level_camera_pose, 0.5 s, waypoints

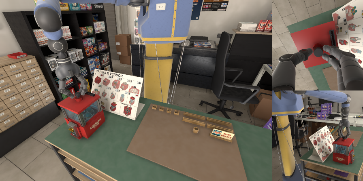R -343 383 574, 2 100 2, 73 -3 68, 31, tips 0 -28 177, 15 26 178, -15 26 178. Base. Camera 650, -1 55 84, 100 2 0
R414596394502600502573497568031t500500500i500500500m500500500 B500500500

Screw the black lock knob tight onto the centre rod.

R415596393500600502485498599032
